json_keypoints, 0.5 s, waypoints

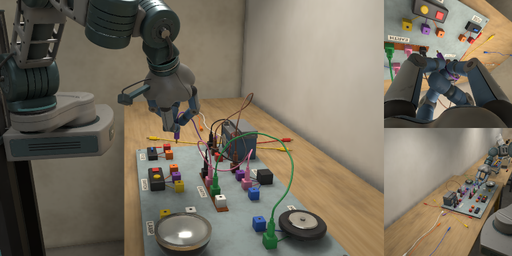R 342 -293 1020, 21 52 -83, 31 77 56, 0, tips 0 -20 157, 10 0 157, 0 -23 109, -10 0 157. Base. Camera 250 -1026 1247, 16 93 -32, 99 -17 1
{"arm": {"points": [317.1, -355.3, 1119.8, 339.1, -301.1, 1014.5, 345.2, -285.7, 1025.6], "thumb": [0.0, -19.8, 157.3], "index": [10.0, 0.0, 157.3], "middle": [0.0, -23.0, 109.4], "ring": [-9.8, 0.0, 157.1]}, "base": [0.0, 0.0, 0.000]}

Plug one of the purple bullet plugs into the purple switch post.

{"arm": {"points": [311.6, -367.9, 1057.5, 335.3, -310.0, 954.7, 341.5, -295.0, 966.5], "thumb": [0.0, -19.8, 157.6], "index": [7.2, 0.0, 155.6], "middle": [0.0, -23.2, 109.8], "ring": [-7.1, 0.0, 156.0]}, "base": [0.1, 0.0, 0.000]}
